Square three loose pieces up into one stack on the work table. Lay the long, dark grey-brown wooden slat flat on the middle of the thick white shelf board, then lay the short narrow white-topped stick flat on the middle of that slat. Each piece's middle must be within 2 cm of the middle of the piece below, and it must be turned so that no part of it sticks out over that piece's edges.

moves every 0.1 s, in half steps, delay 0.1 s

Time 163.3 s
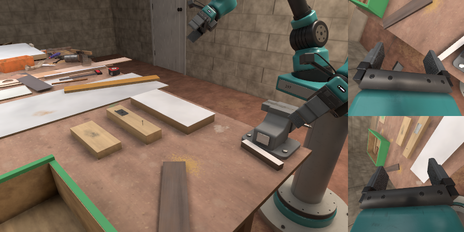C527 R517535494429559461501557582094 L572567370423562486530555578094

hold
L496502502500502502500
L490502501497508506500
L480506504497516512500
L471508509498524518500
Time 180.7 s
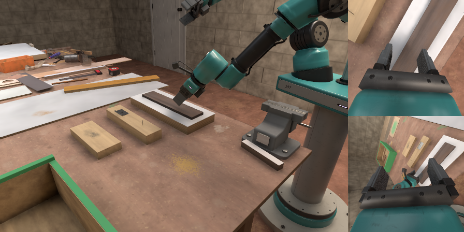C527 R509518509422548460496560580094 L507594466443578524541502591056

L535500455501440490500
R498494504500500502500 L534502457501440490500
L532504461503438492500
L532502463503438494500
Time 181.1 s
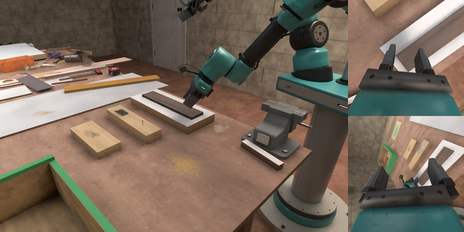C527 R507515512420546460496561579094 L513594457443582501499498600047

L532502461501438494500
L530500461500438496500
L532502465500436498500
L532500465502438498500
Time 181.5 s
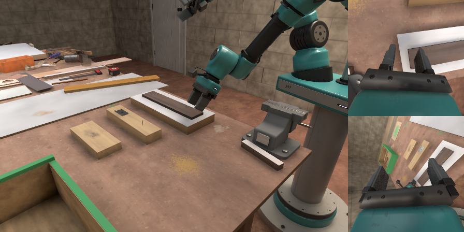C527 R507514512420545460496561579094 L520594448451584477454498589047

L531500467502436498500
L529500467502438500500
L531502469502436502500
L531502467502436504500
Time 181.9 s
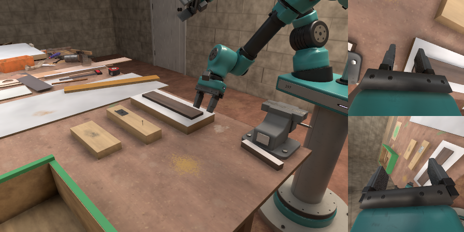C527 R507514512420545460496561579094 L527594441467585459419497558047

L529500471502438504500
L531500469504438504500
L531500473506440505500
L531502473506438505500
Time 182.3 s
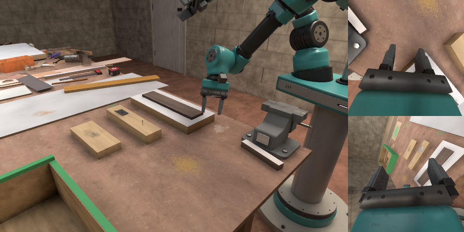C527 R507514512420545460496561579094 L534594434486585449401493515047

L531502473504438504500
L531500473503438506500
L529500475505438507500
L529500475507440507500
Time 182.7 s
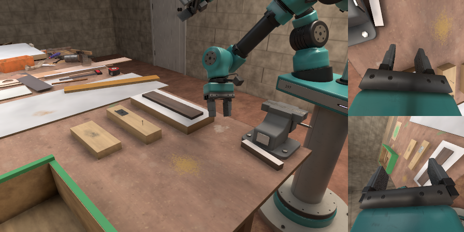C527 R507514512420545460496561579094 L541594428506587450406488468047

L529502475507440507500
L528500477508440505500
L526502476508440505500
L526500476508440505500
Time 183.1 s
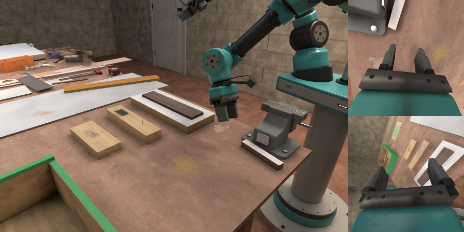C527 R507514512420545460496561579094 L547594422522590462431487429047

L526500476510438505500
L526500476510438505500
L524500478508440505500
L524500478508440505500
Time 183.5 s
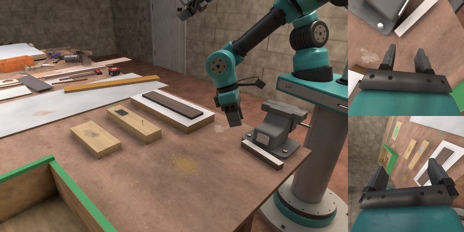C527 R507514512420545460495561579094 L553595417532593480470490405047

L524500478510438503500
L524500478510438503500
L522500478510440503500
L522500478510440503500
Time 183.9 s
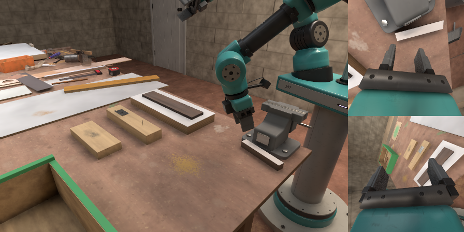C527 R507514512420545460495561579094 L558595413533594501516496401047

L522500478510440501500
L520498478510440499500
L520500476510438499500
L520498476510440499500
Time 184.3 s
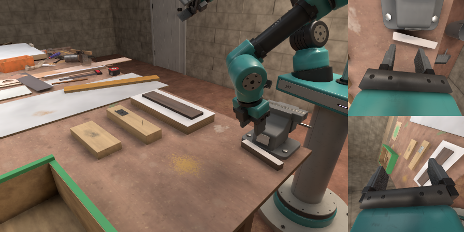C527 R507514512420545460495561579094 L563595408527594522559502419047

L521498474510440499500
L521498474510440497500
L523498472510438497500
L523500472510438497500
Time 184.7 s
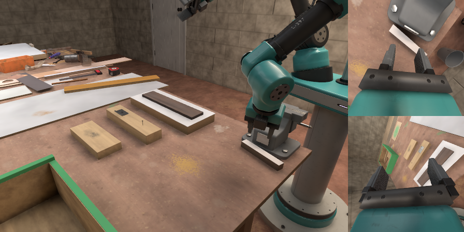C527 R507514512420545460495561579094 L567594403514591539589506454047

L521500470510438497500
L521504468509440495500
L523510466509440495500
L523518468509440495500
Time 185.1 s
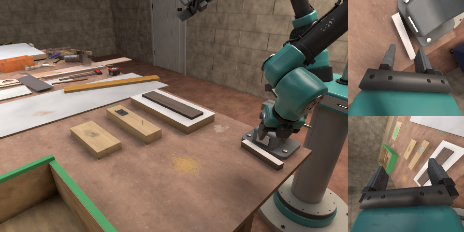C527 R507514512420545460495561579094 L572595396496588547600505500047

L521530474504444496500
L514540483502452496500
L506540499500464496500
L499534508498476498500
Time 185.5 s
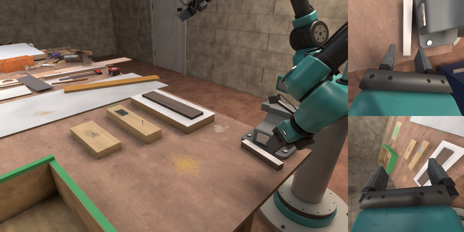C527 R507514512420545460495561579094 L576601391479587545591501540047

L497518508
L500506502500498500500
hold
hold
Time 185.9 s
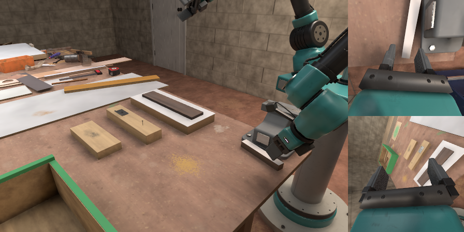C527 R507514512420545460495561579094 L576605392475587542586500550047

hold
L504512504
L507524509
L503534510
L499540508
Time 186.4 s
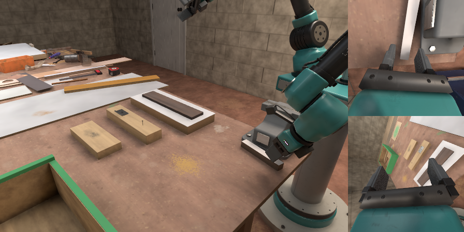C527 R507514512420545460496561579094 L577609393475587543587500550047

L498536504
L498524502
L498514502
hold
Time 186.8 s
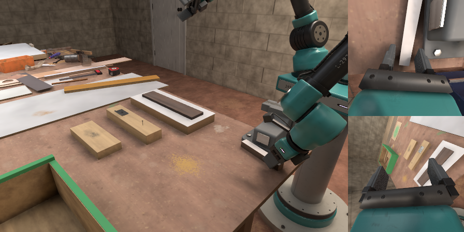C527 R507514512420545460496561579094 L577615394475587543587500550047

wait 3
L500500500500500500460
L500500500500500500460
L500500500500500500460
L500500500500500500462
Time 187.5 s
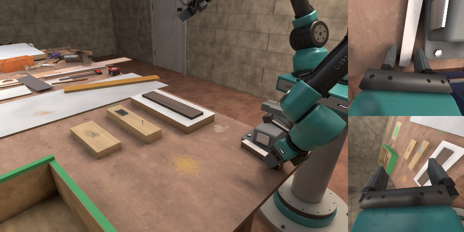C527 R507514512420545460496561579094 L576616394475587543587500550038

hold
hold
hold
hold
L498484504
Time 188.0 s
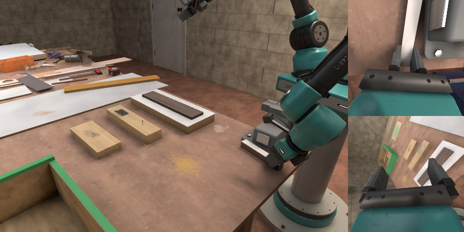C527 R507514512420545460496561579094 L576616394475587543587500550023

L493466509
L482442520
L470430535
L457430552
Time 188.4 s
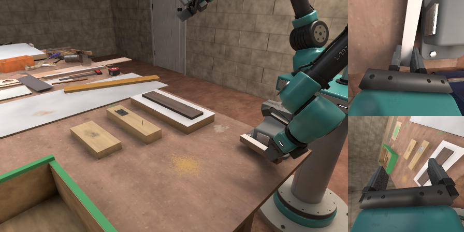C527 R507514512420545460496561579094 L575609396475587542587500550023

L443440567500498500500
L434460576500494500500
L432480582500494500500
L429492585502494500500
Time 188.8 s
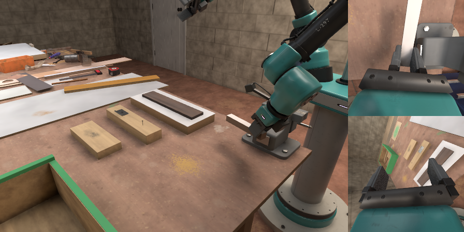C527 R507514512420545461496561579094 L563596410475587541586500552023

L428496581502494500500
L427500585500492500500
L427500587500492502500
L430500582500494502500
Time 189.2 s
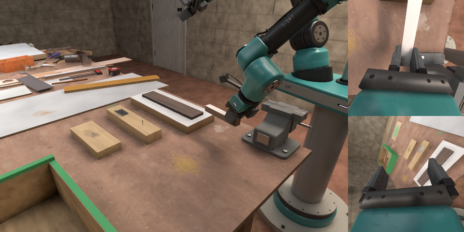C527 R507514512420545461496561579094 L547595428473588540583500556023

L427500583500494500500
L429500585500494500500
L427500587500494502500
L427500585502494502500
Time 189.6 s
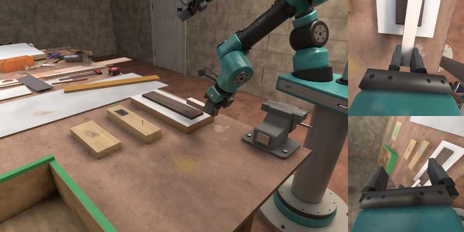C527 R507514512420545461496561579094 L532595446471588539580500560023

L427500585502492500500
L430500582500492500500
L430500582500494502500
L434506576500496502500
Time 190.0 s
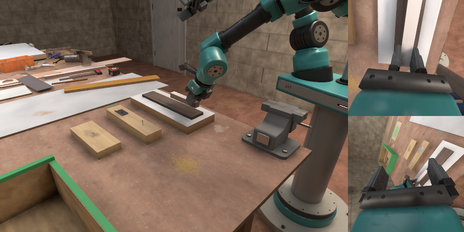C527 R507514512420545461496561579094 L516595465469588537577500564023

L441512571500496500500
L457516552
L473514531
L486510515
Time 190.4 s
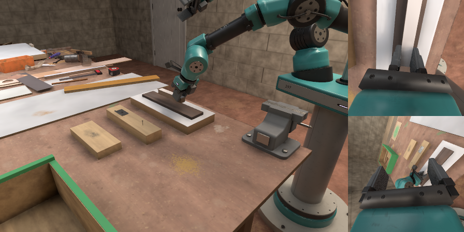C527 R507514512420545461496561579094 L504598480468588536575500566023

hold
hold
hold
hold
L504506496
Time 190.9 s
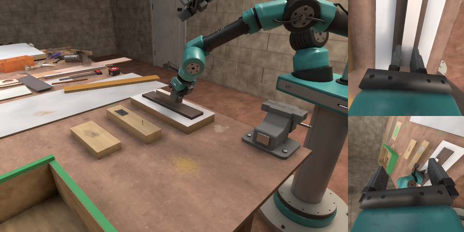C527 R507514512420545460496561579094 L502599482468588536575500566023

L507514495
L507520495
L506520497
L504518498
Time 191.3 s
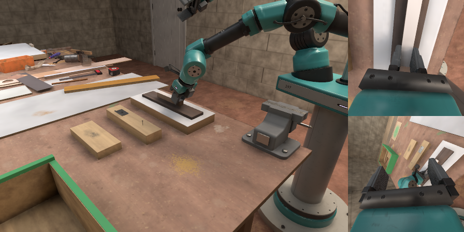C527 R507514512420545460496561579094 L503602481468588536575500566023

L502514500
L500510500
hold
hold
L500506500500500500529
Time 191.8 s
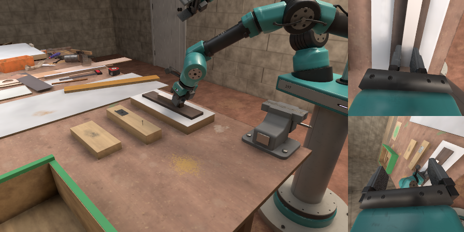C527 R507514512420545460496561579094 L504604480468588536575500566023

hold
hold
hold
L500500500
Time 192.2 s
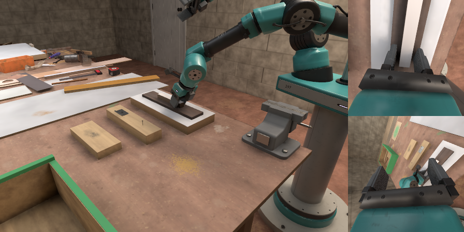C527 R507514512420545460495561579094 L504605480468588536575500566046

hold
hold
hold
L502488496
L505472494
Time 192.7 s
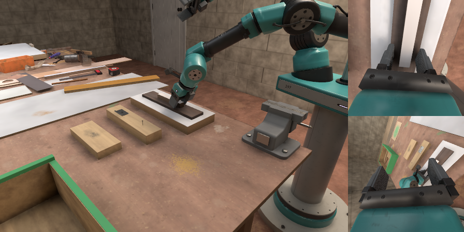C527 R507514512420545460496561579094 L504605480468588536575500566052

L509452491
L515436487
L524422482500502498500
L532418481
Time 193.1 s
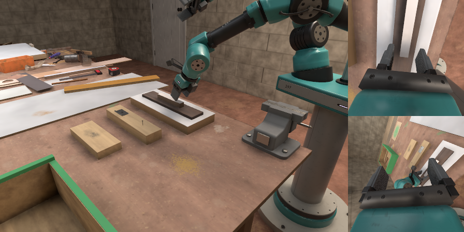C527 R507514512420545460495561579094 L506593478468588536575500566052

L538424480500502496500
L540440482
L532458483
L523474488
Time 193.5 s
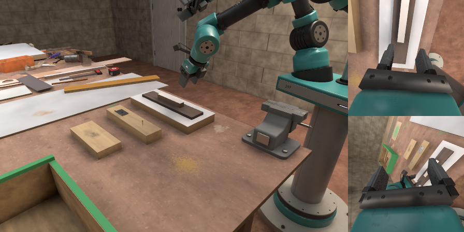C527 R507514512420545460495561579094 L514578474470588537576499565052

L513490495
L504496500
hold
hold
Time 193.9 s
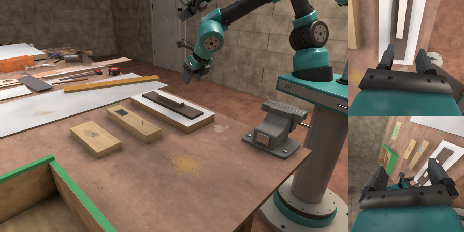C527 R507514512420545460495561579094 L517576473470588537576498565052

hold
hold
hold
hold
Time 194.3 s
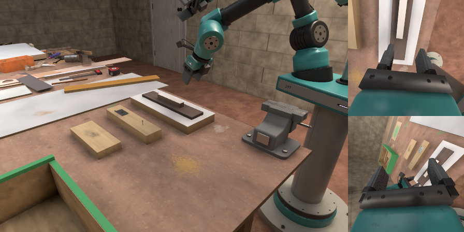C527 R507514512420545460496561579094 L516576473470588537576498565052

hold
hold
hold
hold
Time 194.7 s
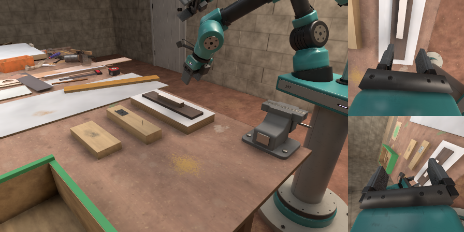C527 R507514512420545460496561579094 L516576473470588537576498565052

done
